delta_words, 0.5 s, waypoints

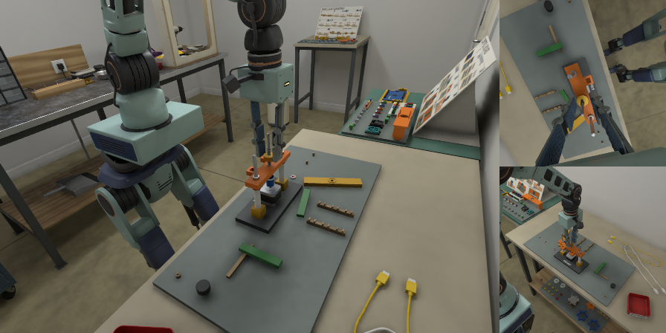R 20 304 548, 0 100 0, -79 0 61, 33. Base. Camera 475, -4 53 84, 100 7 0

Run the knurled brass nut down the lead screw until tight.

R up 1 ccw 67 B500500500
